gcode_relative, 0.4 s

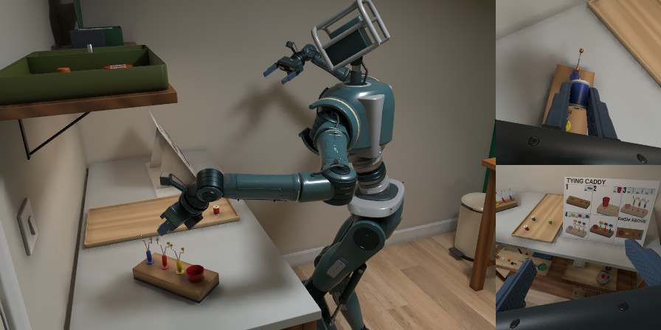R 447 -268 1235, 43 80 -42, 90 -41 16, 110. L 324 686 1011, 71 -3 -71, -4 -100 0, 20. Base. Camera -316 1412 1536, 45 -82 -36, -88 -46 -4

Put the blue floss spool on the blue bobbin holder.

T2 G91 G1 X2.6 Y1.3 Z-1.4 A0.0 B0.0 C0.0 S0.0
